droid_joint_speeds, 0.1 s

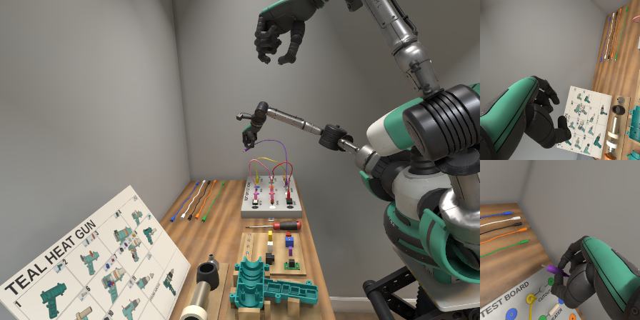R joints 131 63 -98 58 64 -88 50, 580 -602 205, 2 4 -100, 50 -87 -2, 2, tips 18 34 107, 18 56 109, 7 45 63, -10 43 56, -22 41 51. L joints 161 19 -81 44 102 -100 -14, 480 133 561, 34 20 -92, -72 68 -12, 13, tips 17 -27 107, 17 -66 107, 6 -44 75, -10 -40 66, -21 -39 59. Torso joints 176. Base. Camera 496 760 536, 9 -96 -27, -100 -8 -5

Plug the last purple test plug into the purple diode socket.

[0.12, -0.01, 0.03, 0.26, 0.00, -0.26, -0.57, 1.00, -0.007, -0.011, 0.000, 0.000, 0.010, 0.000, 0.000, 0.004, 0.014, 0.000, 0.000, 0.000, 0.000, 0.000, 0.000, 0.00, 0.00, 0.00, 0.00, 0.00, 0.00, 0.00, 0.87, 0.000, 0.000, 0.000, 0.000, 0.000, 0.000, 0.000, 0.000, 0.000, 0.000, 0.000, 0.000, 0.000, 0.000, 0.000, 0.000, 0.000, 0.000, 0.00]
